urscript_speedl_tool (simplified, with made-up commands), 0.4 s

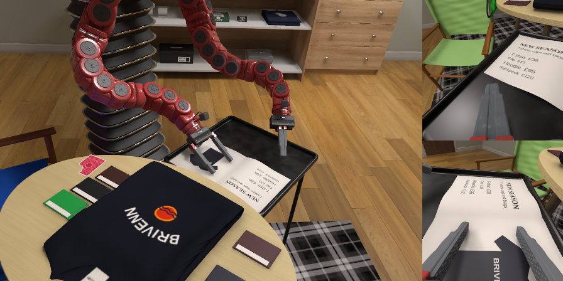R 78 781 957, 65 50 -58, -67 0 -74, 80. L 289 750 991, -1 53 -85, -100 0 1, 0. Camera 1535, 3 58 81, 100 -6 0

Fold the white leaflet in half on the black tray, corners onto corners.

right: speedl(in_tool([-0.001, -0.001, 0.000, 0.00, 0.00, 0.00]), a=5)
right: rq_move(0)
left: speedl(in_tool([-0.012, 0.006, 0.021, 0.01, 0.00, 0.00]), a=5)
left: rq_move(254)
